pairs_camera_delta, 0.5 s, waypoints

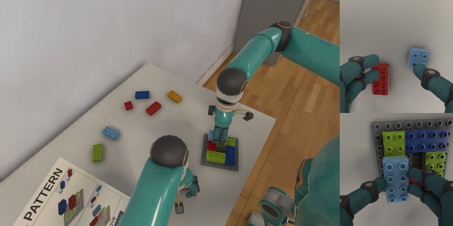R 169 74 667, 5 66 75, -21 74 -63, 25, tips 0 -21 145, 12 21 147, -12 21 146. L 20 227 551, 9 63 77, -99 14 1, 45, tips 0 32 145, 12 -31 146, -12 -31 147. Base. Camera 640, -5 -62 -79

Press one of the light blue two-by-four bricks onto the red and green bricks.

R: position x=+0 y=+10 z=+12 rotation rx=+0.1 ry=-0.1 rz=+0.0 grip=-15 thumb thumb_x=+0 thumb_y=+24 thumb_z=-10 index index_x=+0 index_y=-21 index_z=-7 middle middle_x=+0 middle_y=-19 middle_z=-7 | L: position x=+0 y=-1 z=+0 grip=-1 thumb thumb_x=+0 thumb_y=-1 thumb_z=-1 index index_x=+0 index_y=+0 index_z=+0 middle middle_x=+0 middle_y=+0 middle_z=+0
